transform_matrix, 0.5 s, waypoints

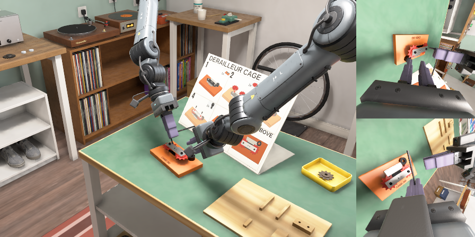R 357 -2 954, 0 64 -76, 8 76 64, 3. L 326 74 938, 0 -74 -67, 0 -67 74, 20. Base. Camera 830 819 1539, -45 -75 -49, -86 51 0
right matrix: -0.997 0.081 0.001 0.357 0.063 0.762 0.644 -0.002 0.052 0.642 -0.765 0.954; gripper: 0.003
left matrix: 1.000 -0.002 0.003 0.326 0.001 -0.669 -0.743 0.074 0.003 0.743 -0.669 0.938; gripper: 0.020
base: 0.000 0.000 0.000

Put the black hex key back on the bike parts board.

right matrix: -1.000 0.000 0.005 0.360 0.004 0.708 0.707 -0.007 -0.003 0.707 -0.707 0.956; gripper: 0.000
left matrix: 1.000 0.002 -0.001 0.313 0.000 -0.676 -0.737 0.060 -0.002 0.737 -0.676 0.983
